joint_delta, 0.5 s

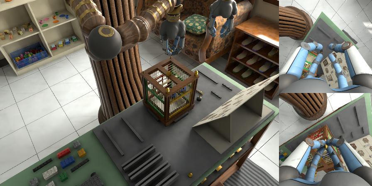R joints 15 73 -101 125 70 -91 96, 391 92 310, 0 0 -100, 97 26 0, 8, tips 0 -12 177, 13 0 177, -1 15 177, -14 1 177. L joints 84 72 -99 135 70 -96 -43, 459 362 341, 0 0 -100, 9 100 0, 36, tips 0 28 179, 28 0 179, 0 -28 179, -28 1 178. Torso joints 541. Base. Camera 1055 -528 973, -58 35 -73, 58 81 -7

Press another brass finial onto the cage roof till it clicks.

R507495489509478508504492t500532475i454504456m501453457r545499460 L500500500500500500500499i500499499m501500499r499500500 B500500500
